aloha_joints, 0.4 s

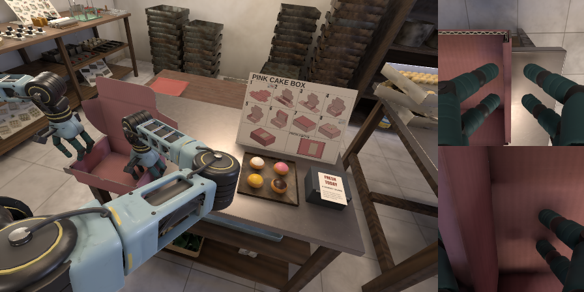R joints 74 33 -89 97 -104 83 156, 461 -95 866, 0 3 -100, 3 100 3, 55, tips 19 -36 131, 19 35 131, -19 36 131, -19 -36 131. L joints 82 41 -86 113 -96 91 160, 421 117 948, 0 0 -100, 3 100 0, 24, tips 18 20 131, 19 -20 131, -19 -20 131, -19 20 131. Torso joints 705. Base. Camera 44 -417 1447, 74 15 -66, 26 -96 8
[1.438, 0.719, -1.501, 1.964, -1.674, 1.590, 2.786, 0.21, 0.018, 0.020, 0.131, 0.019, -0.020, 0.131, -0.019, -0.020, 0.131, -0.019, 0.020, 0.131, 1.288, 0.578, -1.550, 1.697, -1.812, 1.445, 2.728, 0.49, 0.019, -0.036, 0.131, 0.019, 0.035, 0.131, -0.019, 0.036, 0.131, -0.019, -0.036, 0.131, 0.705, 0.000, 0.000, 0.000]

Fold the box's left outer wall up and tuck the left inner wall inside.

[1.420, 0.737, -1.510, 1.912, -1.692, 1.570, 2.718, 0.22, 0.018, 0.020, 0.131, 0.019, -0.020, 0.131, -0.019, -0.019, 0.131, -0.019, 0.019, 0.131, 1.285, 0.569, -1.563, 1.689, -1.825, 1.451, 2.734, 0.50, 0.019, -0.035, 0.132, 0.019, 0.036, 0.132, -0.019, 0.033, 0.131, -0.019, -0.035, 0.131, 0.704, 0.000, 0.000, 0.000]
